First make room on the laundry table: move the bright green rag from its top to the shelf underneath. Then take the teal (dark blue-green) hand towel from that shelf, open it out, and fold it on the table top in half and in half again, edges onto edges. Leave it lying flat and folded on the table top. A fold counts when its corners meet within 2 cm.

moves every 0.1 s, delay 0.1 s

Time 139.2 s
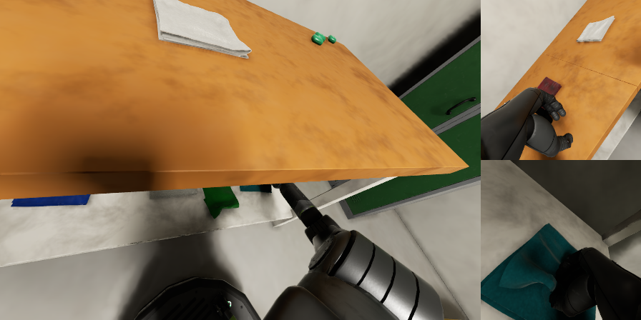C550 R599689362500600501485500599029t515524624i521570625m504568625r487568622l472571609e609600272 L410498255500600500487499401032t515477624i521430625m504430625r488429622l473427609e397516195 E455533

Rt500505500m500496500r500495500l500495500
Rt500505500i500495500m500496500r500495500l500495500
Rt500505500i500495500m500496500r500495500l500495500
Rt500505500i500495500m500495500r500494500l500494500
Rt500506500i500495500m500495500r500494500l500494500
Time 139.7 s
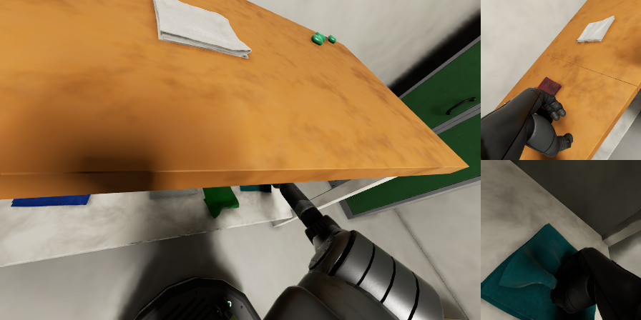C550 R599689362500600500485500599018t515530625i521563625m504563625r487560622l472563609e609600272 L410498255500600500487499401032t515477624i521430625m504430625r488429622l473427609e397516195 E455533

Rt500507499i500495500m500495500r500494500l500494500
Rt501507499i500494500m500495500r500494500l500494500
Rt501507499i500494499m500495500r500494500l500494500
Ri500493500m500495500r500494500l500494500
Rt500504500i500494500m500495500r500495500l500495500
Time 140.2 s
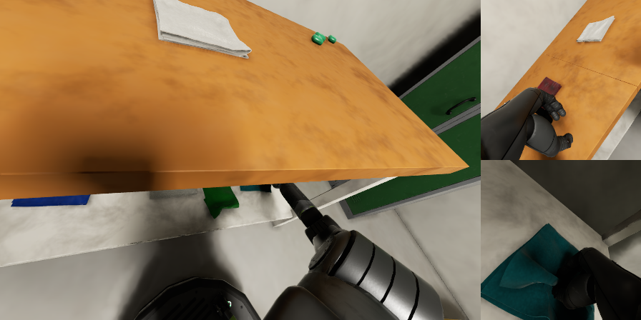C550 R599689362500600501485500599003t515537624i521556626m504555625r487551622l472553610e609600272 L410498255500600500487499401032t515477624i521430625m504430625r488429622l473427609e397516195 E455533

Rt500504500i500493499m500495500
Rt500505500i500493498m500495500
Rt500507500m500494500
Rt501508498i499494498m500497499
Rt502522492i498487495m501493496
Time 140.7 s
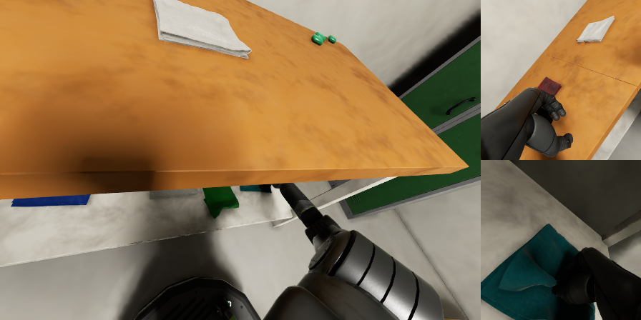C550 R599689362500600501485499599000t514538626i522551626m504550627r487547622l472549610e609600272 L410498255500600500487500401032t515477624i521430625m504430625r488429622l473427609e397516195 E455533

Rt504534484i497481491m501490494
Rt505537482i497479490m501488494
R500499499t505536482
hold
Rm503490494
hold
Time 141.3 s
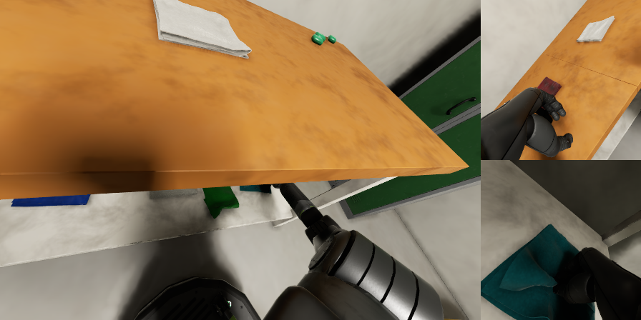C550 R599689362500600501485500599000t514541625i522550626m502549626r487547622l472549610e609600272 L410498255500600500487499401032t515477624i521430625m504430625r488429622l473427609e397516195 E455533

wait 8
R500491500
R500484500
R500479502
R500479501
R500480501
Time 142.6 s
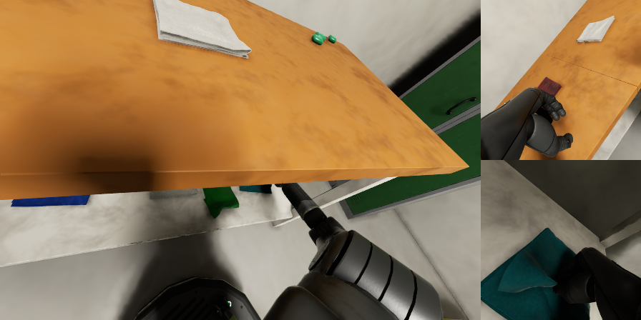C550 R599684362500600500485500599000t514541625i522550626m502549626r487547622l472549610e612598270 L410498255500600499487499401032t515477624i521430625m504430625r488429622l473427609e397516194 E455533

R500483501
R499490501
hold
hold
hold
hold
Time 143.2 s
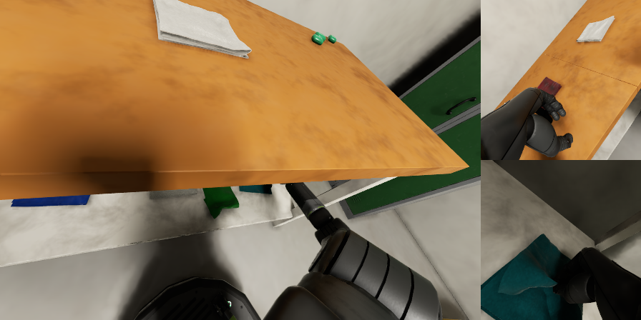C550 R598678362500600500485500599000t514541625i522550626m502549626r487547622l472549610e614596269 L410498255500600500487499401032t515477624i521430625m504430625r488429622l473427609e397516194 E455533

R500498499
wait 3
R499507499
R499515498
R499518498
R499517499
R499515499
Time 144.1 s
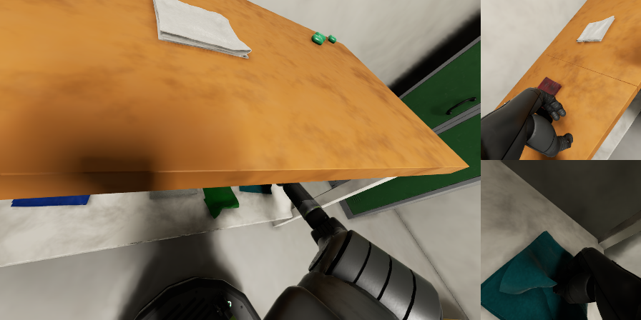C550 R598683362500600500485500599000t514541625i522550626m502549626r487547622l472549610e612598270 L410498255500600500487499401032t515477624i521430625m504430625r488429622l473427609e397516194 E455533

R499511499
R500506500
R500501500
R500499499
hold
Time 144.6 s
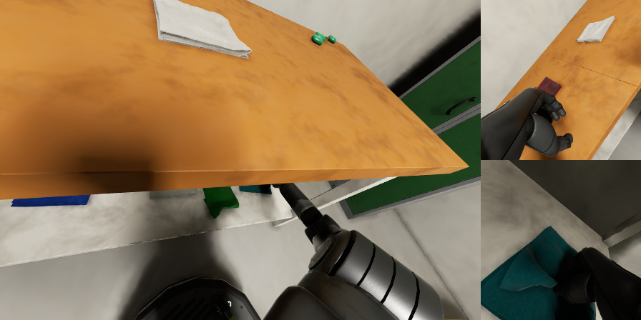C550 R598688362500600501485499599000t514541625i522550626m502549626r487547622l472549610e609600272 L410498255500600500487500401032t515477624i521430625m504430625r488429622l473427609e397516195 E455533

hold
Rt505534483
Rt504521490i498490496m502498497r499507501l499506501
Rt502496498i500510500m502514500r499519501l498515501
Rt501479499i500523500m501522500r499526500l500528500
Rt502474500i500523500m501522501r500519500l501522499
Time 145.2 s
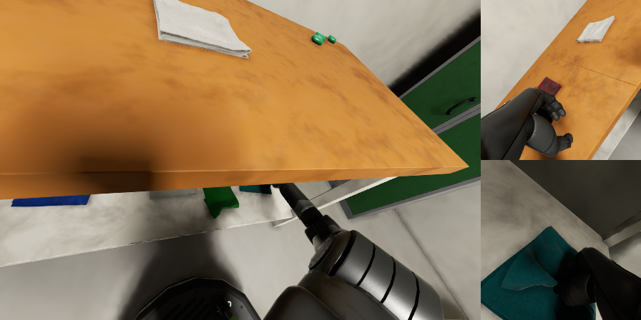C550 R598689362500600500485500599000t514540624i521554626m503556625r486559623l470559611e609600272 L410498255500600499487499401032t515477624i521430625m504430625r488429622l473427609e397516194 E455533

Ri499519499m501513500r502508499
Rt500491500i499514498m501511499r501506499l501505499
Ri500508499m501509499
Ri500501500m500504500l501502500
Ri501496501m500499500
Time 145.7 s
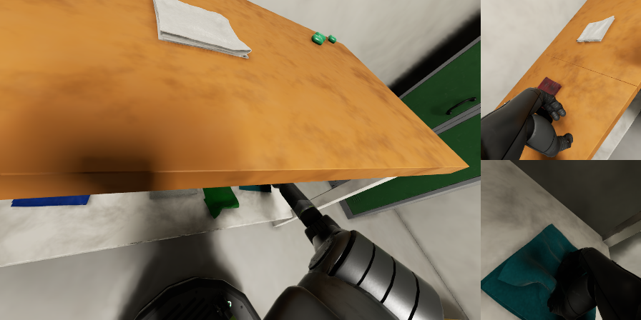C550 R598689362500600500485500599048t515517624i521581624m504579625r487576622l472578609e609600272 L410498255500600500487499401032t515477624i521430625m504430625r488429622l473427609e397516194 E455533

Rt500503500i500500501m500501500r500499500l500499500
Rt500508499i500499500m500499500r500498500l500497500
R500499500t500513499i500497500m500499500
Ri500495500
Ri500496500m500498500r500498500l500498500
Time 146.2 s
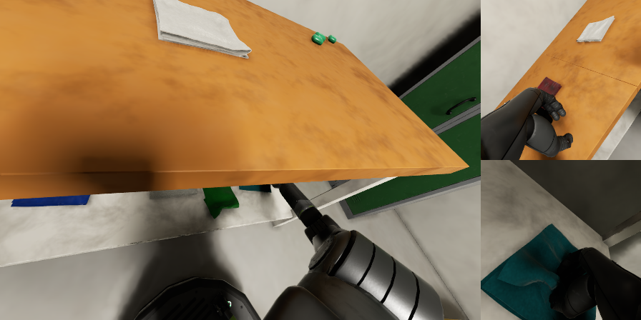C550 R598689362500600500485500599036t515526623i521577625m504577625r487575622l472576609e609600272 L410498255500600500487499401032t515477624i521430625m504430625r488429622l473427609e397516194 E455533

R500499499t500502500m500497500r500496500l500497500
R500500499t500499500r500496500l500496500
Rm500498500r500496500
Rt500498501l500498500
R500500499t500498501
Rt500497501
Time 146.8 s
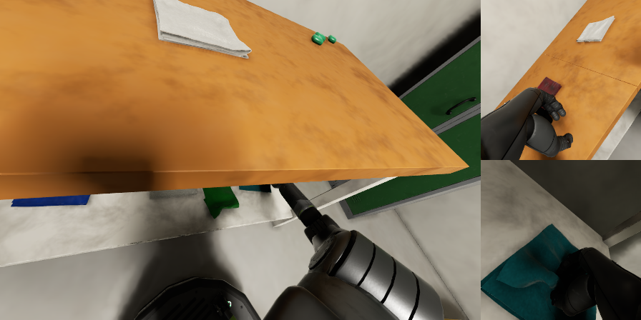C550 R598689362500600501485499599030t515528624i521574625m504574625r487569622l472572609e609600272 L410498255500600500487499401032t515477624i521430625m504430625r488429622l473427609e397516194 E455533

Rt500498500m500499500r500499500l500499500
hold
R500499499
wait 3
R500499498t500497501i500501501m500501501r500501500l500501500
R501499497t500491501i500505500m500504500r500507500l500506500
Rt500485501i500508500m500508500r500512500l501510500
R500500497t500485500i500509500m500508500r500512500l500513500
R500499497t500486500i500507500m500508500r500509500
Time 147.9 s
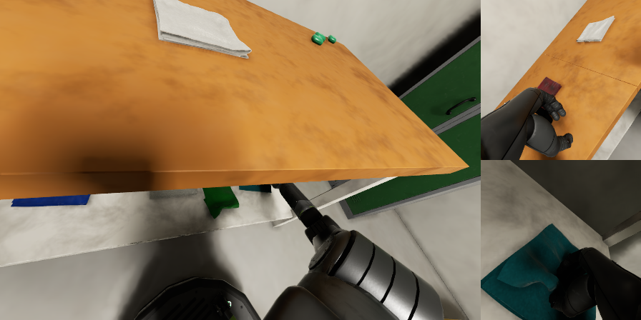C550 R598689362500600501485500599040t515522624i521577625m504577625r487575622l472576610e609600272 L410498255500600500487500401032t515477624i521430625m504430625r488429622l473427609e397516195 E455533

R500499497t500489500i500505500m500506500
R500499497t500492500
R501499497
hold
Rt500499500r500499500l500499500
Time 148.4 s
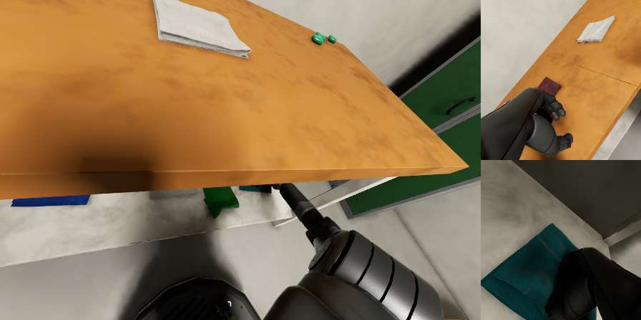C550 R598689360500600500485500599061t515509624i521584625m504585625r487583622l472585610e610600270 L410498255500600500487499401032t515477624i521430625m504430625r488429622l473427609e397516195 E455533

R500499499t500506500i500497500m500499500r500496500l500496500
Rt501511499i500495500m500498500
Rt501512499i500494500m500497500
Ri500495500m500496500r500497500l500498500
Rt500504500i500496500m500496500r500496500l500496500
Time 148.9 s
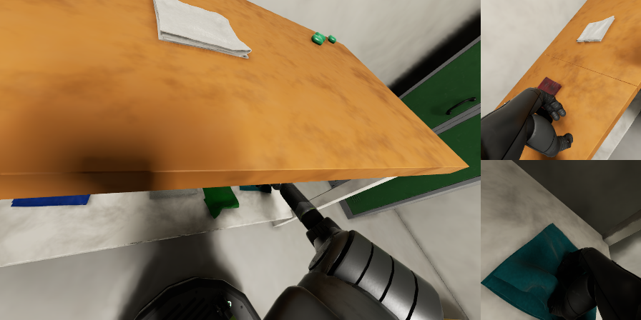C550 R598689360500600500485500599048t516518624i521580625m504583625r487580622l472581610e610600270 L410498255500600500487499401032t515477624i521430625m504430625r488429622l473427609e397516195 E455533

Rr500495500l500495500
Rt499500500m500497500r500496500
Ri500498500r500497500l500497500
Rt500499500r500498500
hold
Rt500508499i500495499m500497500r500499500l501499500
Rt501519496i500489498m500493499
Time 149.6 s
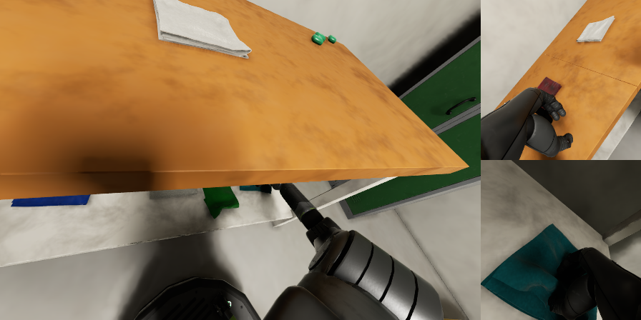C550 R598689360500600501485500599043t515519624i521577625m504579625r487573622l472575610e610600270 L410498255500600500487499401032t515477624i521430625m504430625r488429622l473427609e397516195 E455533

R500500500t502530491i500483496m500490498r500499500l500499500
Rt503527491i500484497m500490498r500497500l500497500
Rt502518494i500488498m500491499r500494500l500494500
Ri500492499m500493500r500493500l500493500
R500499499t501508498i499490498m500493500r500493500l500493500
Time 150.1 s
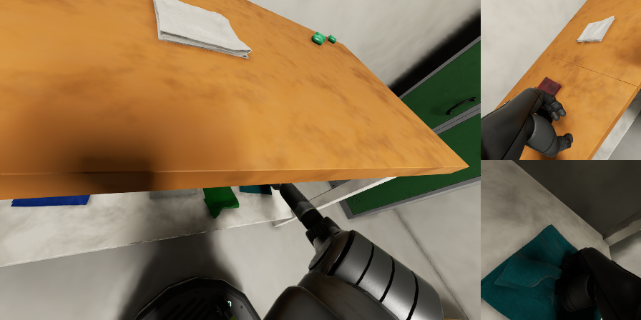C550 R598689360500600500485500599001t517548616i521561623m504567623r487570622l472572610e610600270 L410498255500600499487499401032t515477624i521430625m504430625r488429622l473427609e397516194 E455533

Rt501510497i499488497m500494499r500494500l500494500
R500500499t501511496i499487496m500494499r500495500l500495500
Rt501512494i500486495m500494498r500496500l500496500
Rt501513494i500485495m500493498r500496500l500497500
Rl500497500
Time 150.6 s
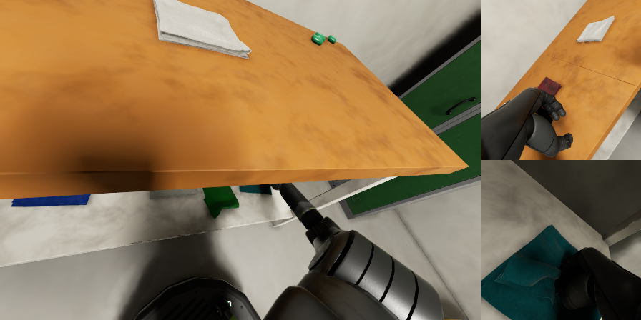C550 R598689360500600501485499599000t517548618i521561624m504561624r487561622l472562610e610600270 L410498255500600500487500401032t515477624i521430625m504430625r488429622l473427609e397516195 E455533

hold
Rt501514493i499484494m500493497r500498500l500498500
R500500499t501515493m501493498
hold
Ri499483494
Rm500493497r500499500l500499500
Rt501515493
R500500499i498482494
Rt501516492i498482493r500499500
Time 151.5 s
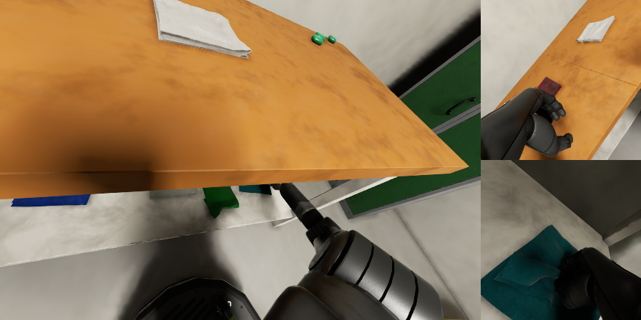C550 R598689360500600501485499599000t518548619i521561626m504559625r487556622l472558610e610600270 L410498255500600500487500401032t515477624i521430625m504430625r488429622l473427609e397516195 E455533

R500499499m500492497l501499500
Rt501517492i499481493r500498499
hold
Rl500499500
R500500499r500499500
Rt501518491i499480492m501492496
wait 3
R500489501
R499479502
R499474503l500499500
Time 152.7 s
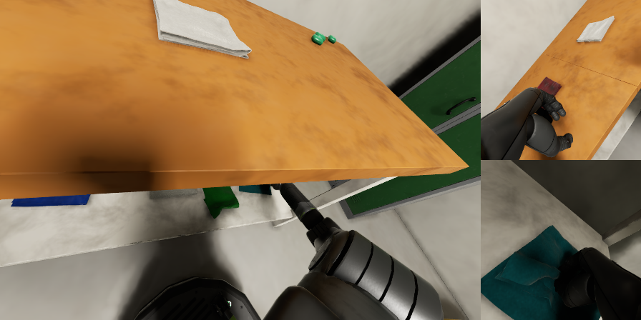C550 R598688360500600500485500599000t518548620i521562626m504559625r487554622l473556610e610599270 L410498255500600499487499401032t515477624i521430625m504430625r488429622l473427609e397516195 E455533

R499477501
R500485500
R500494500
hold
hold
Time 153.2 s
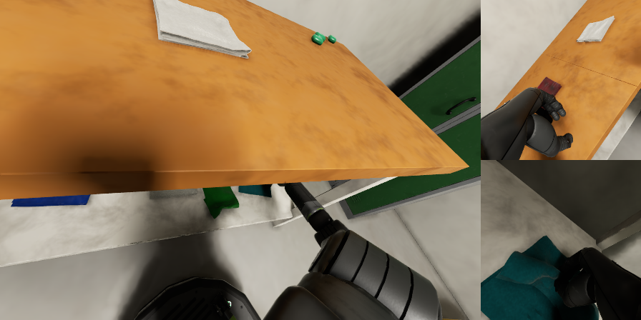C550 R598679361500600500485500599000t518548620i521562626m504559625r487554622l472555610e614597268 L410498255500600500487499401032t515477624i521430625m504430625r488429622l473427609e397516194 E455533

hold
hold
hold
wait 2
R499485497498502498500
R499470495496504494500
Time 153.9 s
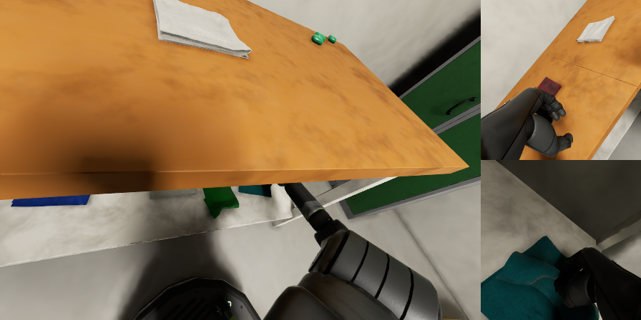C550 R598679361501600500485500599000t518548620i521562626m504559625r487554622l472555610e614597268 L410498255500600500487499401032t515477624i521430625m504430625r488429622l473427609e397516194 E455533

R499458493494506491500
R500453492493507490500
R499449492493508489500
R499449490492508489500
R500451487492507490500
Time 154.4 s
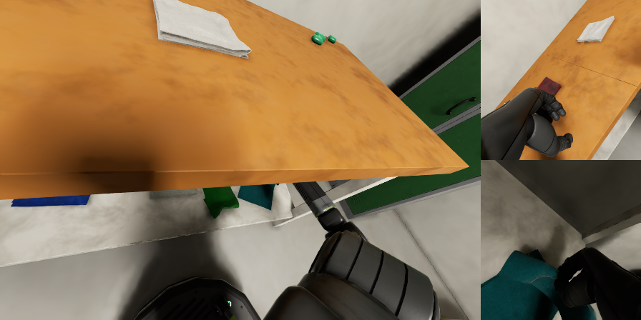C550 R598656357517598488498512599000t518548620i521562626m504559625r487554622l472555610e619592266 L410498255500600499487499401032t515477624i521430625m504430625r488429622l473427609e397516194 E455533

R501453483492507492500
R503458475493506495500
R505464467495504499500
R507472459496503502500
R509477454497502505500
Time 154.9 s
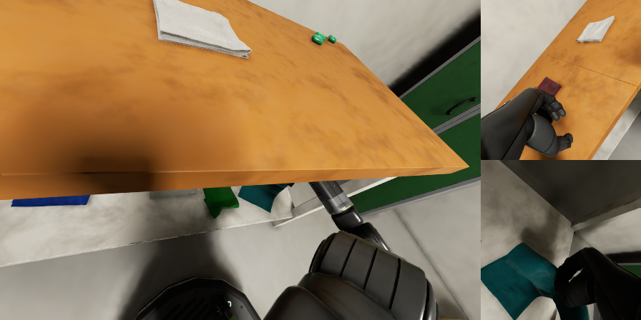C550 R600634344523594476510522597000t518548620i521562626m504559625r487554622l472555610e624585264 L410498255500600499487499401032t515477624i521430625m504430625r488429622l473427609e397516194 E455533

R510482453497501506500
R510483452498501507500r500499500
R509483453498501507500
R510483453498501507500
R511483453498500508500
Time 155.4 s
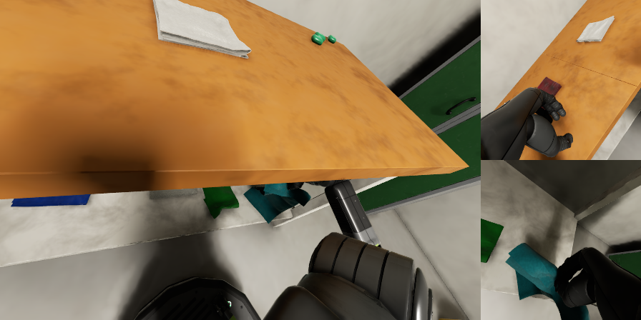C550 R604625319512595472510527596000t518548620i521562626m504559625r487554622l473555610e627585240 L410498255500600499487499401032t515477624i521430625m504430625r488429622l473427609e397516195 E455533

R512483453497500508500
R515482455497498509500
R519481457496496510500
R523481459496494511500
R525481461495493511500
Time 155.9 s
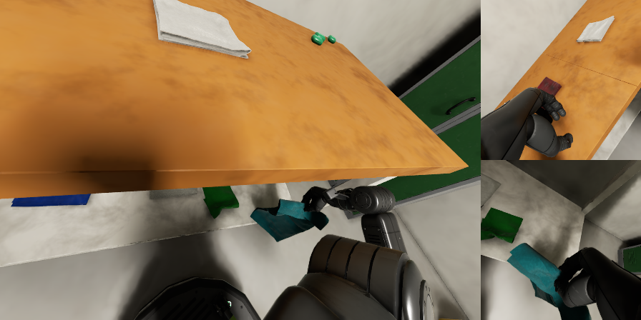C550 R612616295497595468501532595000t518548620i521562626m504559625r487553622l473555610e623580215 L410498255500600500487499401032t515477624i521430625m504430625r488429622l473427609e397516195 E455533

R527481462495492512500m500492497
R529480463495491513500
R528481465495490513500
R527481466495490512500i499479492
R523484470495492510500m501492496
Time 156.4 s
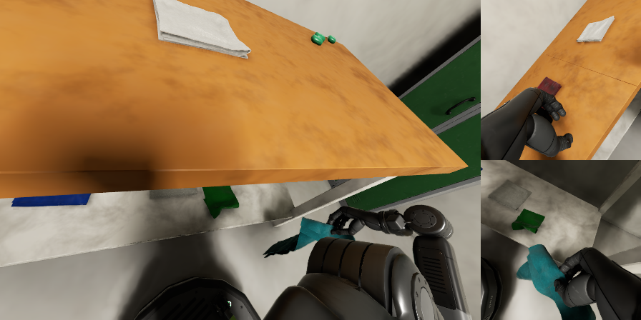C550 R626606276482589458478538590000t518548620i521562626m503558625r487553622l473555610e621570202 L410498255500600500487500401032t515477624i521430625m504430625r488429622l473427609e397516195 E455533

R517488477496494508500i498479492
R510493487e503489499
Rt500519490
R500499499499499500500
hold
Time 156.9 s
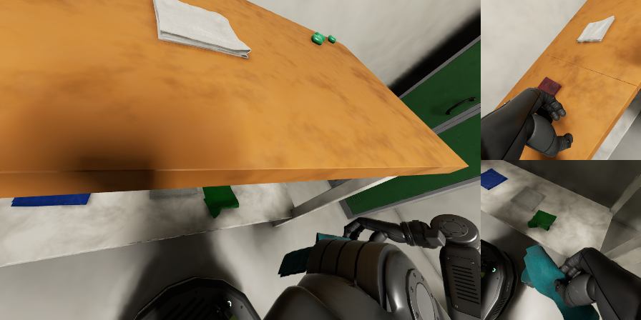C550 R632601267477586453468539586000t518548620i521562626m504556624r487553622l473555610e622564201 L410498255500600500487499401032t515477624i521430625m504430625r488429622l473427609e397516195 E455533

R500499500500500500500r500499500l500499500
hold
hold
hold
hold
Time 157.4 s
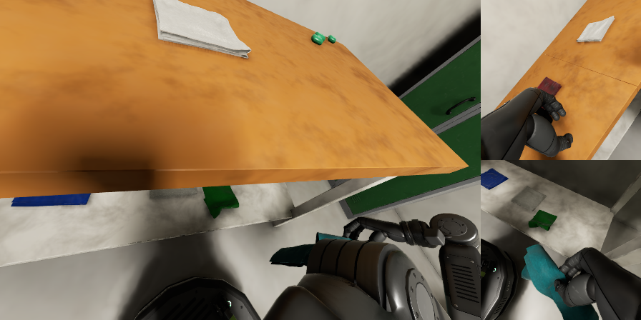C550 R632601267478585453468539586000t518548620i520562626m504556624r487552622l472554610e622564201 L410498255500600500487500401032t515477624i521430625m504430625r488429622l473427609e397516195 E455533

hold
hold
hold
hold
hold
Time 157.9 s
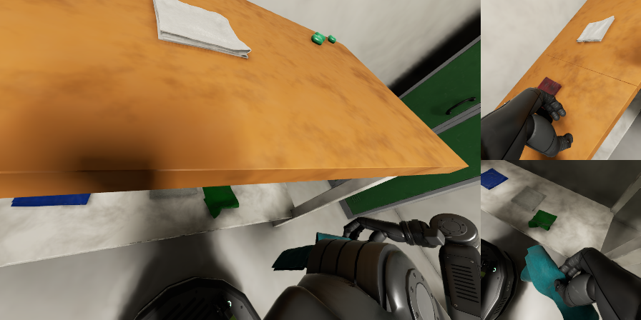C550 R632601267478585453468539586000t518548620i520562626m504556624r487552622l472554610e622564201 L410498255500600500487499401032t515477624i521430625m504430625r488429622l473427609e397516195 E455533

R500498499 L501496498
R500495499e502494498 L501492497501500500500e501493496
R501490499501500501500e504488497 L502487497e503488495
R501486499e506483496 L502482496501500501500e505484496
R500483499e508482496 L501481498e506482498
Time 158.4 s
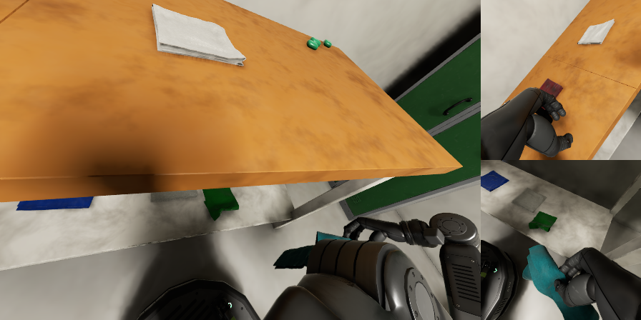C550 R630603270477585453467538586000t518548620i520562626m504556624r487552622l472554610e622566203 L409498255499600501487500401032t515477624i521430625m504430625r488429622l473427609e397517195 E455533

R500478500e509479496 L501477498e508477496
R501475499e510477496 L502474498e509475496
R500473499e510475496 L501472499e510473498
R500477500e509479497 L500476499e508477498
R500481500501500501500e507483498 L499482499e507482496
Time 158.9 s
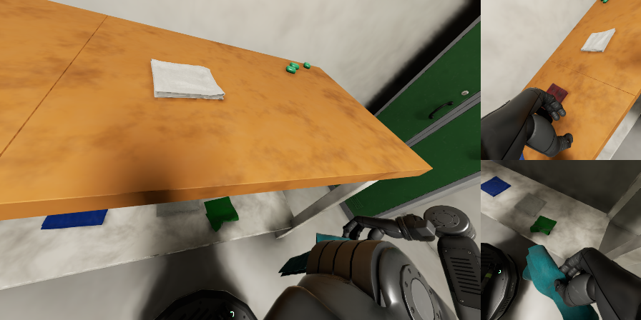C547 R622609282478585453465538585000t518548620i520562626m504556624r487552622l472554610e620572212 L402503260499600501490501401032t515477624i521430625m504430625r488429622l473427609e395522199 E455533

R500482500e507485497 L500482499501500501500e506482495
R500480499e508482497 L501480499e507479495
R500477499e509479498 L501477499e509475494
R500476499e509478498 L500477499e509475495
R500476500e509479498 L499478500e509475496
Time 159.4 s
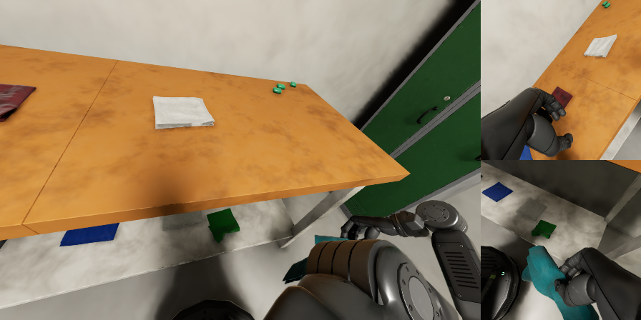C544 R614616292478586453463537585000t518548620i520562626m504556624r487552622l472554610e617580221 L394509266498600501492501400032t515477624i521430625m504430625r488429622l473427609e393528203 E455533

R500477500e509479499 L498478500e509475496
R499477500e509479499 L499478500e509474496
R499476499e508479499 L499477500e509474497
R500476499500500499500e508479499 L499477500e509474497
R500475500e508478500 L499477500500500499500e509474498
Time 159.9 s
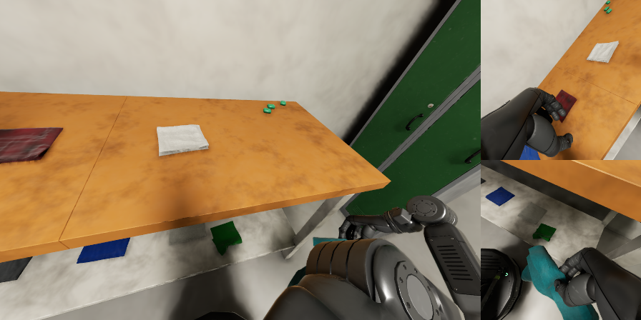C541 R606621301479586453462537585000t518548620i520562626m504556624r487552622l472554610e615586230 L386515273498600501493501400032t515477624i521430625m504430625r488429622l473427609e390532208 E455533

R499475500e508479500 L499478500e509474498
R499477500e507480500 L498479500e508476498
R499479500e506481500 L498481500e507478498
R499478500e506481500 L498481501e507478499
R499479500e506481500 L498480501e507477499
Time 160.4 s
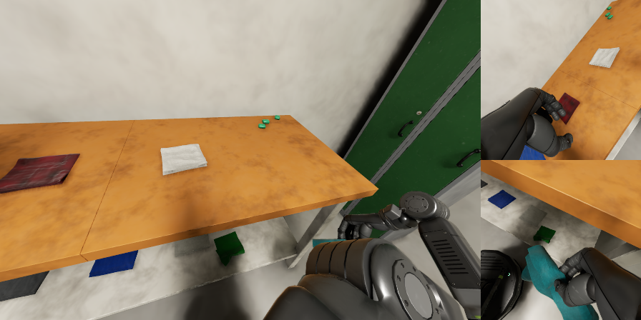C539 R599624308480586453461537584000t518548620i520562626m504556624r487552622l472554610e612590237 L380519279499600501494501400032t515477624i521430625m504430625r488429622l473427609e389534212 E455533

R500482500499500500500e505484500 L498484500e506481499
R499481500e504483501 L498482500e506480500
R499478500e505481500 L498479500e507477500
R499479500e505481500 L499481501e506478500
R499480500e504482500 L499483501e506480500
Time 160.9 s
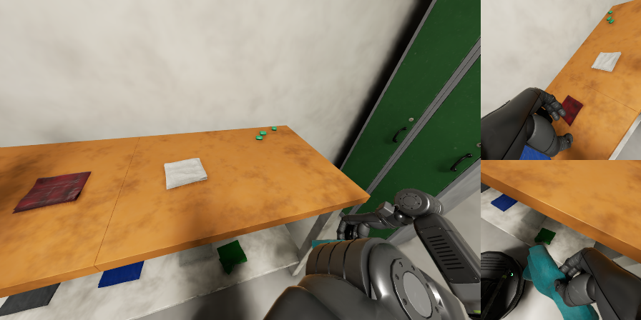C537 R594626313480585452461538584000t518548620i520562626m504556624r487552622l472554610e611592242 L375520283499600501494501400032t515477624i521430625m504430625r488429622l473427609e388534216 E455533

R499479500e504481500 L498482501499500500500e506479501
R499478500e504480500 L497480500e506477501
R499478500500500499500e504480500 L497480500e506478501
R499478500e504480500 L498480501e505479501
R499480500e503480500 L498483501e504481501
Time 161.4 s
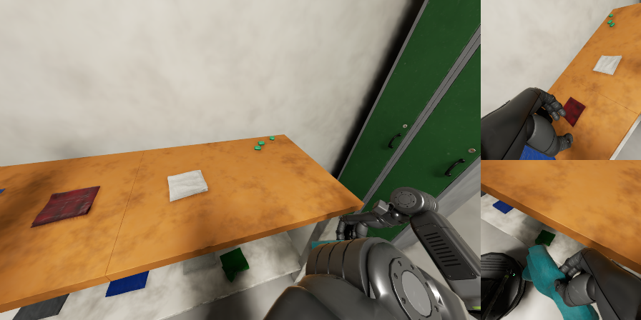C535 R591627317481586452461538584000t518548620i520562626m504556624r487552622l472554610e609594246 L371523287499600500494500400032t515477624i521430625m504430625r488429622l473427609e387535220 E455533

R499482500e502481500 L497485501e503483500
R499486500e501484500 L497489501500500499500e502487500
R498491500e501489500 L498493500e502493502
R498495500 L498497500
hold
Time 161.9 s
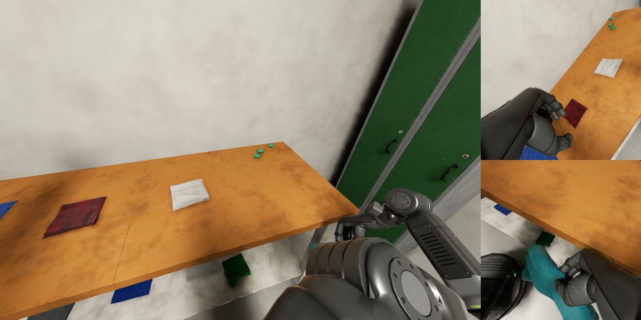C534 R588630319481586452461538584000t518548620i520562626m504556624r487552622l472554610e608595248 L368526289500600500494500400032t515477624i521430625m504430625r488429622l473427609e387536223 E455533

hold
hold
hold
hold
R492492508504500501500e495510505
R486485516509500502500e490521509
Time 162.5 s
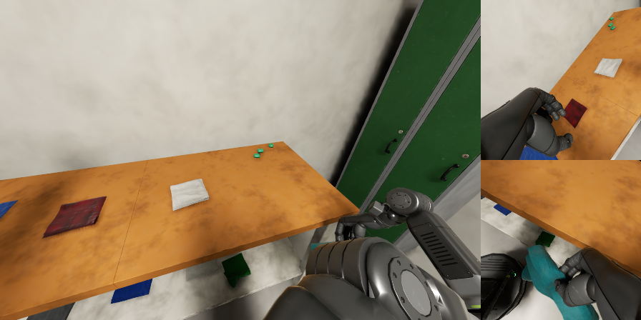C534 R588629319481586452461538584000t518548620i520562626m504556624r487552622l472554610e608594247 L368526289500600500494500400032t515477624i521430625m504430625r488429622l473427609e387536223 E455533

R481480522514501503500e489521510
R477477526517501503500e491517510
R475474528518501504500
R475474528518501504500 L498500500
R475474528519501504500
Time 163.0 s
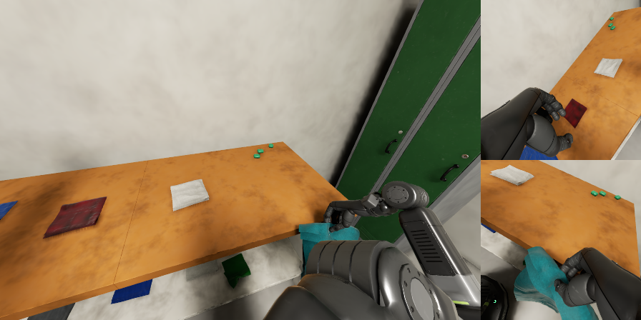C534 R579620332476594475461514591000t518548620i520562626m504556624r487552622l472554610e603604253 L368526290500600500494500400032t515477624i521430625m504430625r488429622l473427609e387537223 E455533

R475474529519501504500
R476475528519501504500
R475475528519500505500
R475476528519501505500
R475476529519501504500
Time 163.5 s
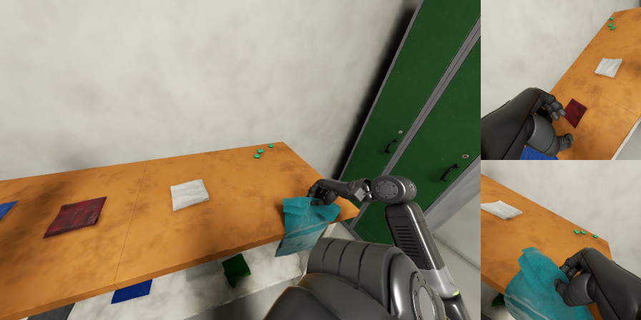C534 R566607348468594508462479590000t518549620i520562626m504556624r487552622l472554610e599612261 L368526290500600500494500400032t515477624i521430625m504430625r488429622l473427609e387537223 E455533

R474475529519501504500
R472473530518501504500
R470472531517502504500
R468471530514502504500
R466469529512503503500
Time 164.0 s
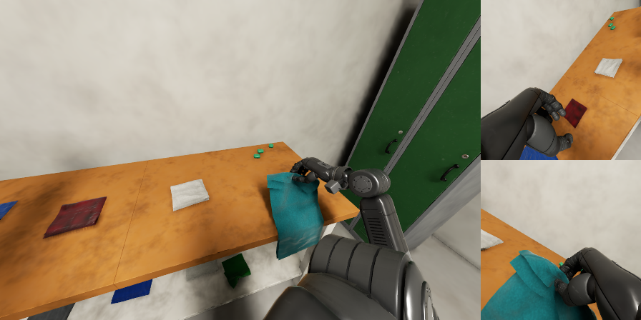C534 R551594366462584539466449579000t518549620i520562626m504556624r487552622l472554610e592618273 L368526290500600500494500400032t515477624i521430625m504430625r488429622l473427609e387537223 E455533

R465467528510503502500
R464467527507504502500
R465468526505504502500
R465468526505504502500
R464467526505504502500
